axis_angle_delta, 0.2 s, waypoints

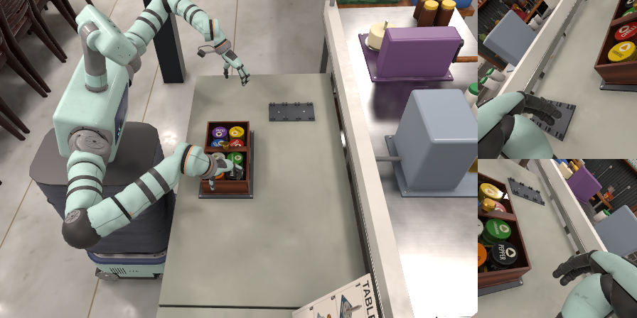R 509 -279 973, 1 -1 -100, 84 54 0, 66, tips 13 0 105, 21 78 105, 5 79 105. L 519 228 943, 0 0 -100, -87 50 0, 67, tips 12 0 104, 20 -79 106, 6 -80 105. Base. Camera 616 -945 1873, -6 64 -77, 100 3 -5

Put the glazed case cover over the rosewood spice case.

right position: 0.5 -5.8 -0.8; rotation: 0.27 0.09 -0.96 2.1; gripper: 6.6; thumb: 0.0 0.0 0.0; index: 0.0 0.0 0.0; middle: 0.0 0.0 0.0
left position: 0.0 0.0 0.0; rotation: 0.91 0.27 0.31 0.1; gripper: 6.8; thumb: 0.0 0.0 0.0; index: 0.0 -0.1 0.0; middle: 0.0 0.0 0.0
base: 0.0 0.0 0.0
